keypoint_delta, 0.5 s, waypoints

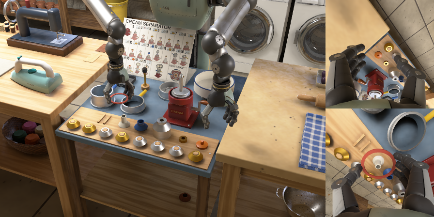R -199 887 1346, 0 100 1, 84 -1 55, 78, tips 0 -51 145, 23 40 147, 0 45 147, -23 39 147. L 194 805 1052, 1 100 0, -93 1 -37, 69, tips 0 44 145, 23 -43 147, 0 -43 147, -23 -43 147. Base. Camera 1010, 0 58 82, 100 1 0

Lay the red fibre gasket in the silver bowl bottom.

R645368511514501507489501491t500507500i500497500m500495500r500496500 L500500500496501498505501501t500500500i500500500m500500500r500500500 B500500500
